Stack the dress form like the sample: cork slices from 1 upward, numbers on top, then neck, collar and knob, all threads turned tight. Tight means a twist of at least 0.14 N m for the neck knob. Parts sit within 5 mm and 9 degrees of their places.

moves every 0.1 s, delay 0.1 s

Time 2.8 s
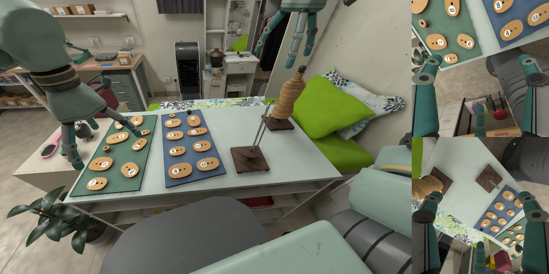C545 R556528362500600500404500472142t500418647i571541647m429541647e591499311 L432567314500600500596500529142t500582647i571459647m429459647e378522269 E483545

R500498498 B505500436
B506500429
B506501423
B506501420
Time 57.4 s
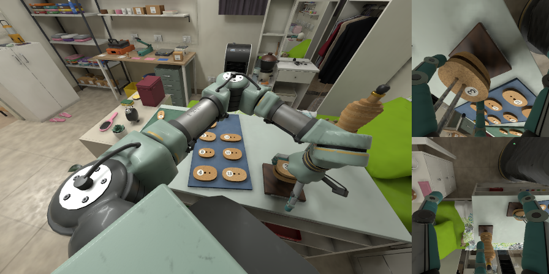C545 R641528247500600500427500569142t500418647i571541647m429541647e614499189 L573611312510596528463529412142t500612626i567466644m448470646e516548344 E543545

hold
hold
hold
hold
Li502499501m494496501
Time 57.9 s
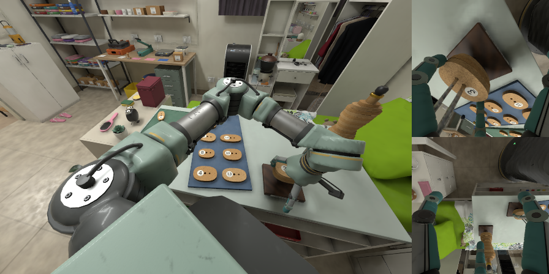C545 R641529247500600500427500569142t500418647i571541647m429541647e615500189 L573614312510596528463530412142t500612626i567466644m448470646e517551344 E543545

Li500500502m494497501
Li498501503
Li501500502m494497501
Li504498500m494496500
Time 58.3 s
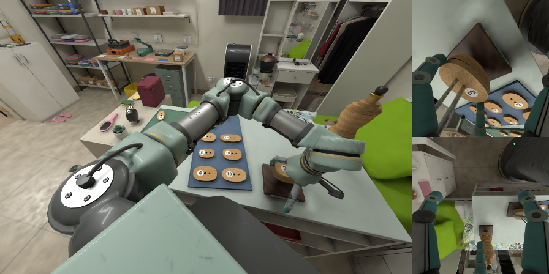C545 R641529247500600500427500569142t500418647i571541647m429541647e614500189 L573614312510596528463529412142t500612626i567466646m443467647e517551344 E543545

Li504497499m494496500
Li501496499m493496499
Li499496500m494497499
Lm495497499
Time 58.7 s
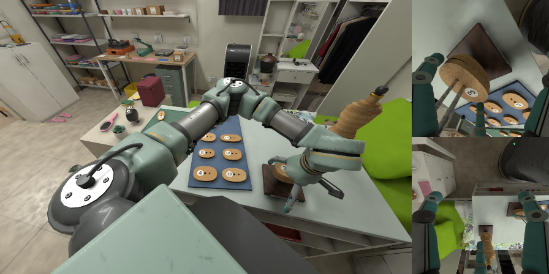C545 R641529247500600500427500569142t500418647i571541647m429541647e614500189 L573614312510596528463529412142t500612626i571463646m435462647e516551344 E543545

Lm497498500
hold
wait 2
L497493497
L495486493
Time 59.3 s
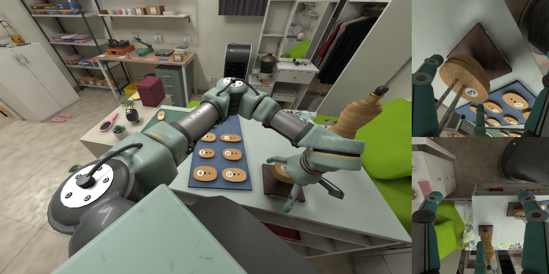C545 R641529247500600500427500569142t500418647i571541647m429541647e614500189 L573614312510596528463529412142t500612626i570460646m431460647e516551344 E543545

L492473486
L488461482
L483445479
L479434479e497458495
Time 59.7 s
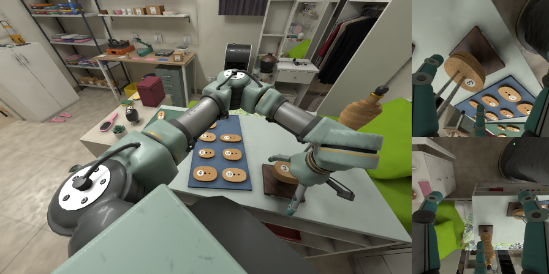C545 R641529247500600500427500569142t500418647i571541647m429541647e614500189 L570604307511596528463530412142t500612626i570460646m431460647e517546343 E543545

L475428480
L470428483499498500500
L465434488495489499500
L462443493489477498500
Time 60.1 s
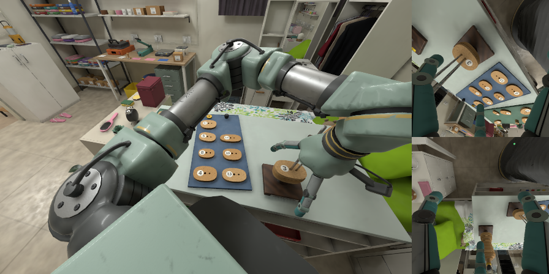C545 R641529247499600500427500569142t500418647i571541647m429541647e614500189 L562579300511596527465529411142t500612626i570460646m431460647e515529341 E543545

L463460500485466497500
L466476506484460498500e477513519
L468492511485456499500e479526521
L470502513486455500500e479532521
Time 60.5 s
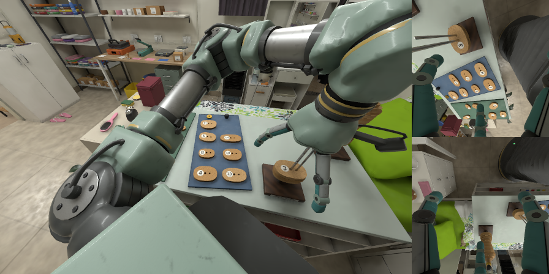C545 R641529247500600500427500569142t500418647i571541647m429541647e615500189 L549566300506599513504513401142t500612626i570460646m431460647e506524345 E543545

L472510516488454501500e473531522
L473515518489454503500e470531521
L474519520491454504500
L475522521492454504500
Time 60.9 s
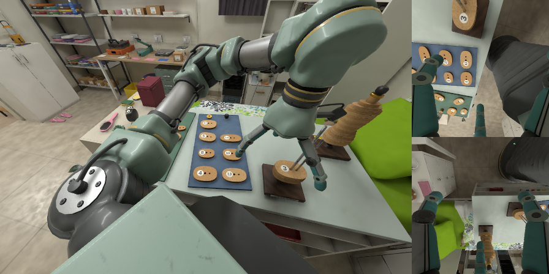C545 R641529247500600500427500569142t500418647i571541647m429541647e615500189 L539570306500600500557500418142t500612626i570460646m431460647e497535353 E543545

L476525522494453505500e465530515
L476526523496453505500e462530514
L475527523497453506500
L475528523499453506500
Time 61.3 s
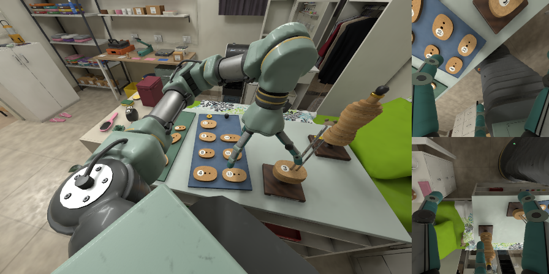C545 R642529247500600500427500569142t500418647i571541647m429541647e615500189 L531578313497600491593500463142t500612626i570460646m431460647e485546358 E543545

L474529523500453506500e459525507
L473529523501453505500
L473529523502453505500
L472529522503454504500
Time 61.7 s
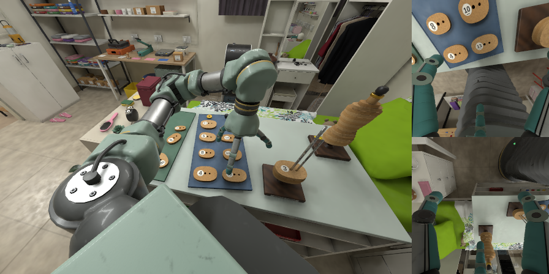C545 R642529247500600500427500569142t500418647i571541647m429541647e615500189 L522590322496599489598506520142t500612626i570460646m431460647e471556361 E543545

L471530521505454504500e458519498
L470530519506454503500
L469532517507453502500
L469534515507455501500
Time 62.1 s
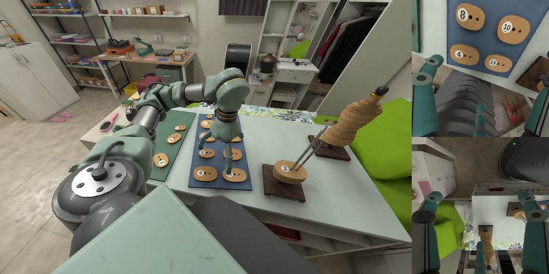C545 R642529247500600500427500569142t500418647i571541647m429541647e615500189 L512601330497600492570507571142t500612626i570460646m431460647e455564361 E543545

L470538512506464500500
L474540509504475500500
L482534504502486500500
L491524501
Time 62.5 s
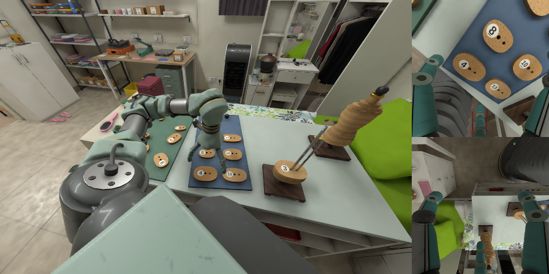C545 R642529247500600500427500569142t500418647i571541647m429541647e615500189 L503615334499600498535502594142t500612626i570460646m431460647e440572357 E543545

L497512500
hold
hold
hold
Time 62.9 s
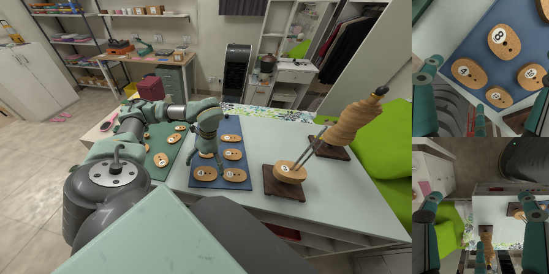C545 R642529247500600500427500569142t500418647i571541647m429541647e615500189 L501619335499600498532502595142t500612626i570460646m431460647e436576355 E543545

hold
hold
hold
L501499498
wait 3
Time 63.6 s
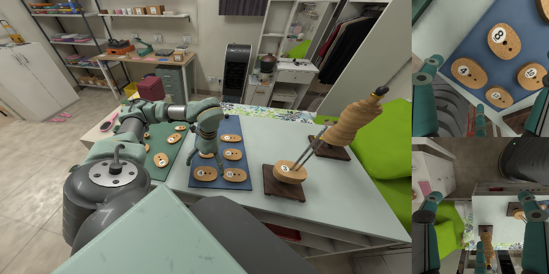C545 R642529247500600500427500569142t500418647i571541647m429541647e615500189 L502619334499600498532502595142t500612626i570460646m431460647e437576355 E543545

L500508499
L500517500
L499524500500501500500
L499524500
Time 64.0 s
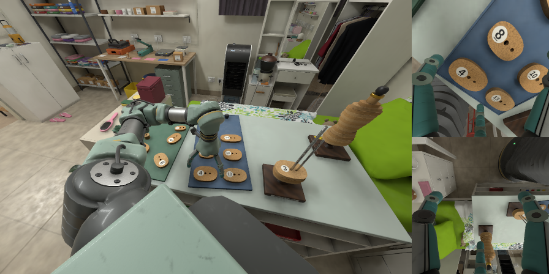C545 R642529247500600500427500569142t500418647i571541647m429541647e615500189 L502623334499600498533502595142t500612626i570460646m431460647e436577355 E543545

L499520500
L499513499
L500506499
hold
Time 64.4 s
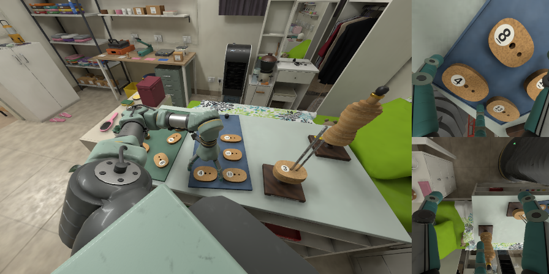C545 R642529247500600500427500569142t500418647i571541647m429541647e615500189 L502630335499600498533502594142t500612626i570460646m431460647e435581353 E543545

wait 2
Li494503501m503502500
Li491505502m506504501
Li491505502m507504501
Li491505501m507504501
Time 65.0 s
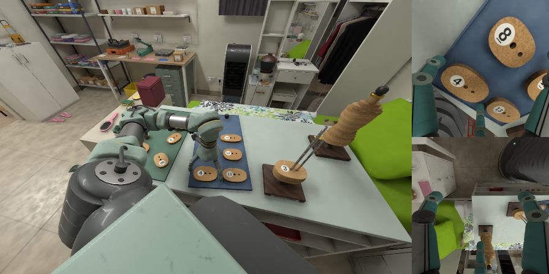C545 R642529247500600500427500569142t500418647i571541647m429541647e615500189 L502631334499600498533502594142t500612626i565463647m434462647e435581353 E543545

Li492504500m507504500
Li493503499m507504500
Li493503499m507504499
Li493503499m507504499
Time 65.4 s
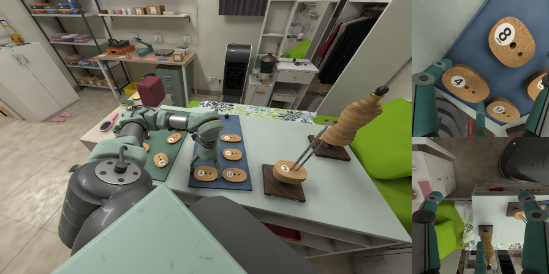C545 R642529247500600500427500569142t500418647i571541647m429541647e615500189 L502631334499600498533502594142t500612626i556468648m441466648e435581353 E543545

Li491504499m509504499
Li488504499m513504500
Li484504499m518504500
Li480503499m522504500
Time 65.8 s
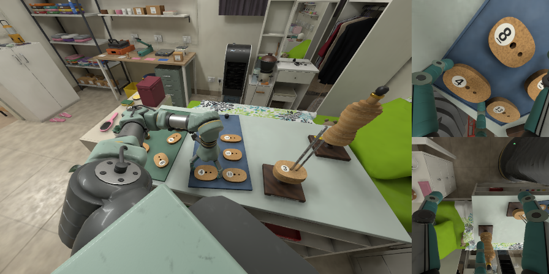C545 R642529247500600500427500569142t500418647i571541647m429541647e615500189 L502631334499600498533502594142t500612626i555471646m442470646e435581353 E543545

Li476503500m526503500
L499498499
L499493499
L500484500
L503469500
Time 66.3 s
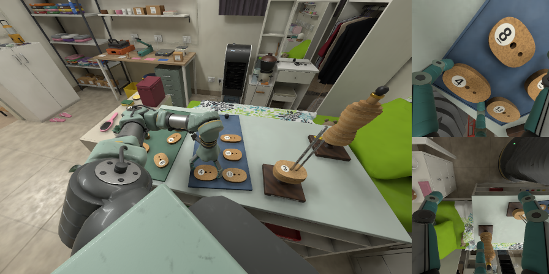C545 R642529247500600500427500569142t500418647i571541647m429541647e615500189 L502630334499600498533502594142t500612626i555471646m444469646e435581353 E543545

L509456501
L520442500500501500500
L531435500500502500500e544463519
L541432498500503500500e555452518
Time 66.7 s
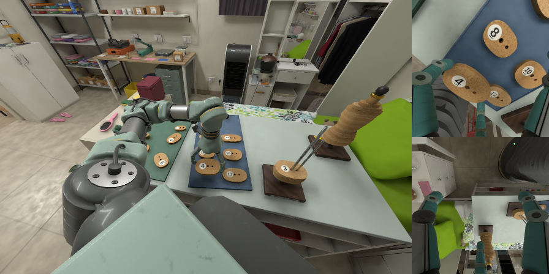C545 R642529247500600500427500569142t500418647i571541647m429541647e615500189 L505617335499600498533502594142t500612626i555471646m444469646e441574356 E543545

L547433497500504500500e558448514
L551435495500504500500e562447508
L552436493500504500500e560446501
L552436491500504500500e558445495
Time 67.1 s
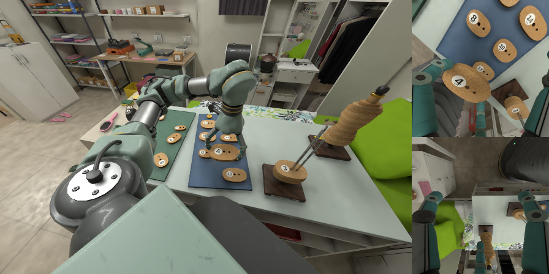C545 R642529247500600500427500569142t500418647i571541647m429541647e615500189 L521593334499600498537502593142t500612626i555471646m444469646e460557362 E543545

L551437490500504499500
L551437490501504499500
L551437490501504499500
L552438490500504500500e547440470
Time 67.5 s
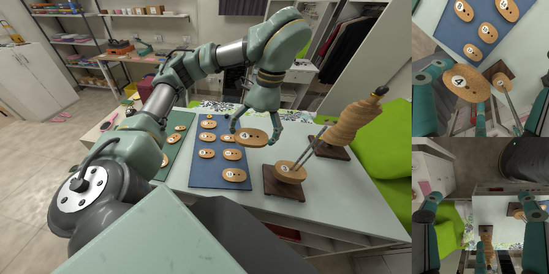C545 R642529247500600500427500569142t500418647i571541647m429541647e615500189 L539571331499600498542502591142t500612626i555471646m444469646e480537358 E543545

L554440490500503500500
L559448491500503499500
L563460492500503499500
L561483494
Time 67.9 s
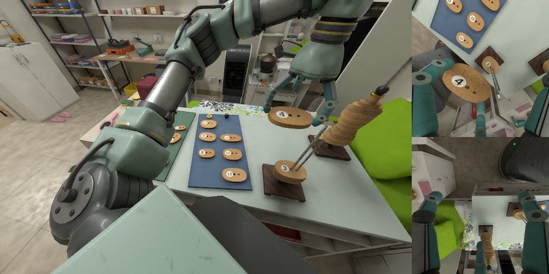C545 R641529247500600500427500569142t500418647i571541647m429541647e615500189 L559550328498600498546502589142t500612626i555471646m444469646e497516346 E543545

L553502495501502499500
L537513497
L523514499
L509508500
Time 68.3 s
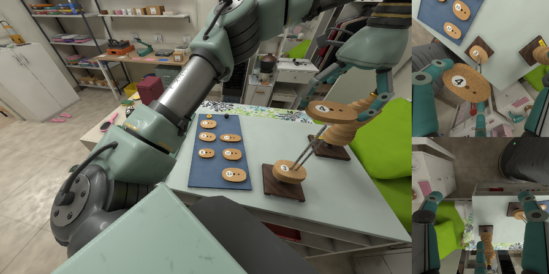C545 R641529247500600500427500569142t500418647i571541647m429541647e614500189 L579547326498600499549502587142t500612626i555471646m444469646e513512334 E543545

L502503500
hold
hold
hold
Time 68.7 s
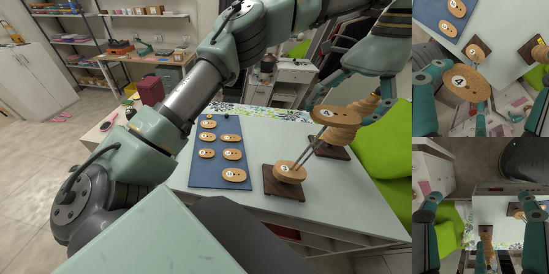C545 R641529247500600500427500569142t500418647i571541647m429541647e614499189 L582549325499600499549501587142t500612626i555471646m444469646e516513332 E543545

hold
hold
L497499500
L496499500
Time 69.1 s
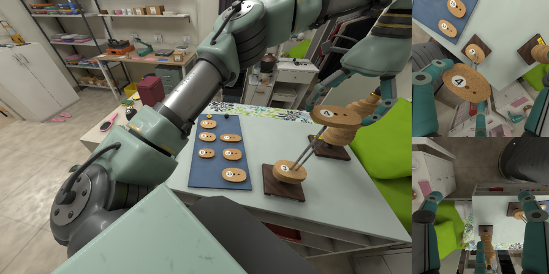C545 R641529247500600500427500569142t500418647i571541647m429541647e614500189 L582549325499600499549501587142t500612626i555471646m444469646e516513332 E543545

hold
hold
L498499500
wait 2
L498504499496499502500
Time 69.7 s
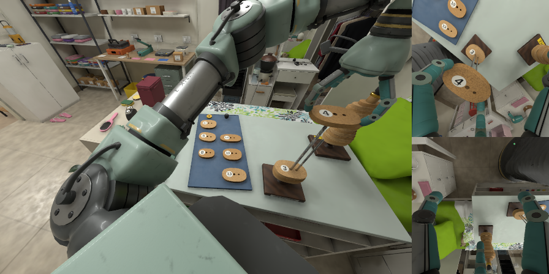C545 R641529247500600500427500569142t500418647i571541647m429541647e614500189 L582549326499600499549501587142t500612626i555471646m444469646e515514333 E543545

L497509499493499504500
L497512499493499504500
L497512500
L498510500
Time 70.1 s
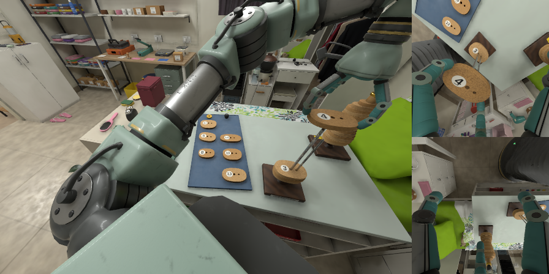C545 R641529247500600500427500569142t500418647i571541647m429541647e614500189 L581553325495600492548509588142t500612626i555471646m444469646e517515333 E543545

L498509500
L498507499
L498506499
L498504499
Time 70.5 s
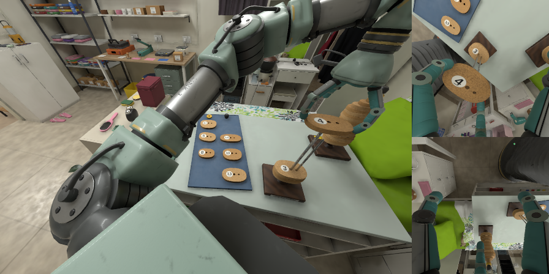C545 R641529247500600500427500569142t500418647i571541647m429541647e614500189 L581556325495600492547509588142t500612626i555471646m444469646e517518335 E543545

hold
hold
hold
L497506500
L497514500
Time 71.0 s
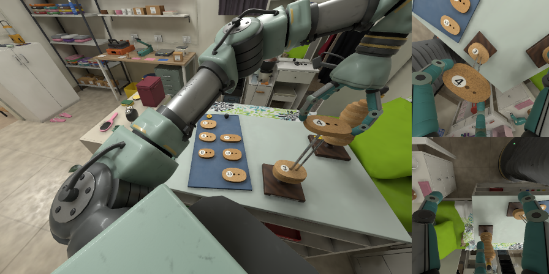C545 R641529247500600500427500569142t500418647i571541647m429541647e614500189 L581557325495600492547509588142t500612626i555471646m444469646e517519335 E543545

L497522500
L498523500
L498520500
L498516500i493500501m508503501
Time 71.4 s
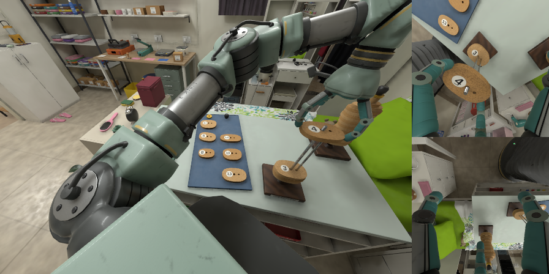C545 R641529247500600500427500569142t500418647i571541647m429541647e614500189 L581564325495600492547509588142t500612626i555471646m444469646e516524338 E543545

L498509500i489500502m514505501
Li484501501m519507500
Li478502501m524507500
Li474503500m525505500
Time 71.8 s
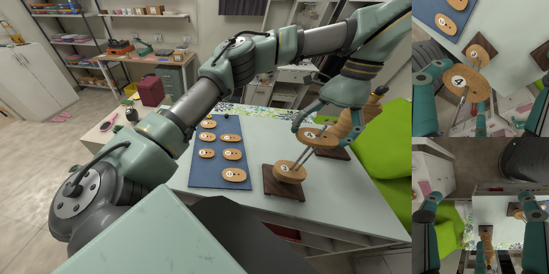C545 R641529247500600500427500569142t500418647i571541647m429541647e614500189 L581568325495600492547509588142t500612626i556469646m443470646e516527339 E543545

Lm526503500
L498500500
L498505500498500501500
L499512500495500503500
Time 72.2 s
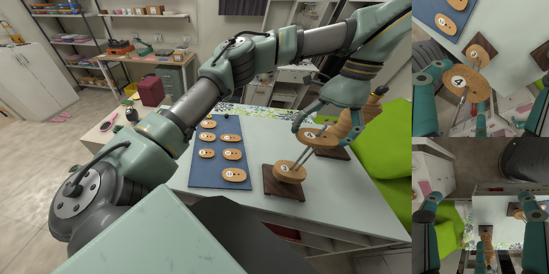C545 R641529247500600500427500569142t500418647i571541647m429541647e614500189 L581568325495600492547509588142t500612626i555468646m444470646e516527339 E543545

L499521501491500505500e510521499
L499529501488500506500
L499538501487500506500
L499545501488500506500
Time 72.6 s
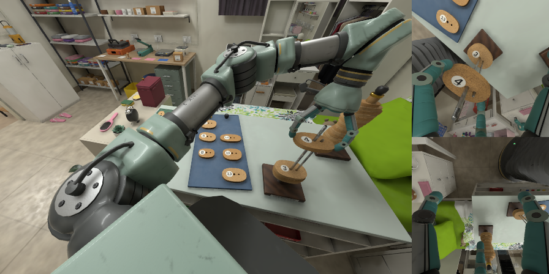C545 R641529247500600500427500569142t500418647i571541647m429541647e614500189 L581575325490598483547520586142t500612626i555469646m444470646e518533340 E543545

L498550500492500504500
L498552500495499503500
L498553500498499501500
L498550500
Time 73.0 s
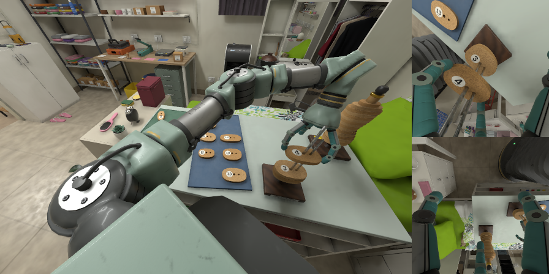C545 R641529247500600500427500569142t500418647i571541647m429541647e614500189 L581592325484595472545532583142t500612626i555469646m444469646e520546340 E543545

L498538500
L498524500
L498515500
L498511499
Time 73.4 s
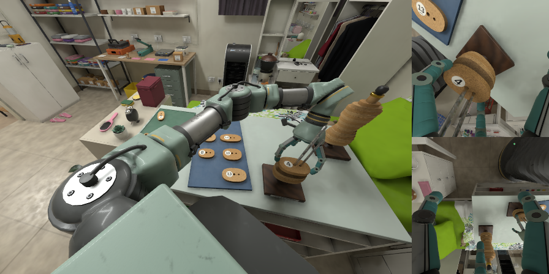C545 R641529247500600500427500569142t500418647i571541647m429541647e614500189 L581607325484594471544533583142t500612626i555468647m444469646e520556341 E543545

L498507500
hold
hold
hold
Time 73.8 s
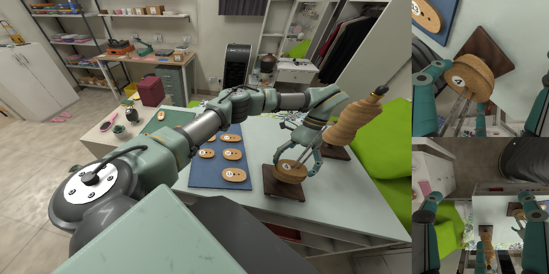C545 R641529247500600500427500569142t500418647i571541647m429541647e614500189 L581610325484594471544533583142t500612626i555468646m444469646e519558341 E543545

Li507496501m493496501
hold
L498499499i507496500m493496500
Li509496499m492495499
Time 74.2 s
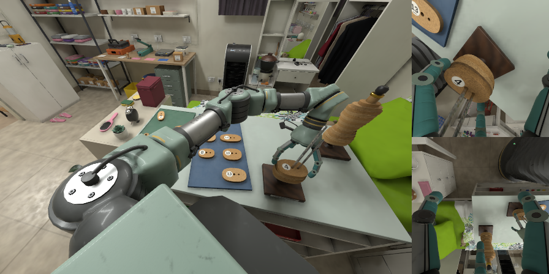C545 R641529247500600500427500569142t500418647i571541647m429541647e614500189 L581610325484594471544533583142t500612626i560465648m438466647e519558341 E543545

Li506497499m495496499
Li503498499m497497500
Lm500499500
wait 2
L500494503
